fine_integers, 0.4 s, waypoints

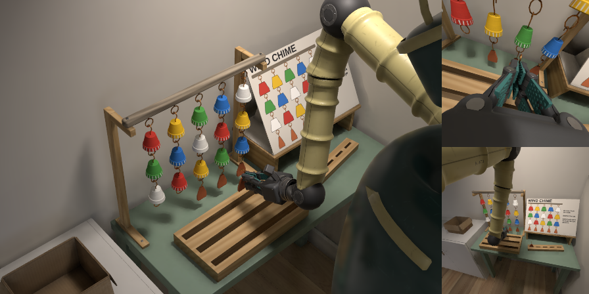R 709 -104 153, 89 17 -43, 19 -98 0, 2. Camera -308 685 1403, 63 -42 -66, -55 -83 1
70859,-10422,15275,-25593,-2509,-16243,204

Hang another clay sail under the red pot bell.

73115,3845,12840,-25797,-2012,-16371,1
